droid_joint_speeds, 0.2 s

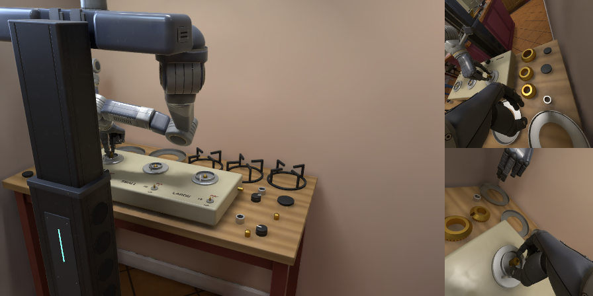R joints -33 45 -68 80 4 -93 82, 307 219 111, -1 0 -100, 97 24 -1, 12, tips 14 27 124, 15 66 126, 7 43 69, -10 40 61, -22 40 55. L joints 50 86 -109 43 112 -99 -160, 473 453 158, 15 8 -99, 85 49 17, 21, tips 15 -29 124, 23 -65 125, 6 -65 126, -10 -40 66, -21 -39 60. Torso joints 664. Base. Camera -707 -613 637, 87 32 -37, 36 -93 3

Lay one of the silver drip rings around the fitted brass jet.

[0.95, -0.04, -0.53, 0.50, 0.59, 1.17, -1.77, 0.87, 0.000, 0.000, 0.000, 0.000, 0.000, 0.000, 0.000, -0.003, 0.013, 0.000, 0.000, 0.000, 0.004, -0.003, 0.023, 0.00, 0.01, 0.00, 0.01, 0.00, 0.00, 0.00, 0.78, 0.000, 0.000, 0.000, 0.000, 0.000, 0.000, 0.000, 0.000, 0.000, 0.000, 0.000, 0.000, 0.000, 0.000, 0.000, -0.003, 0.000, 0.000, 0.00]
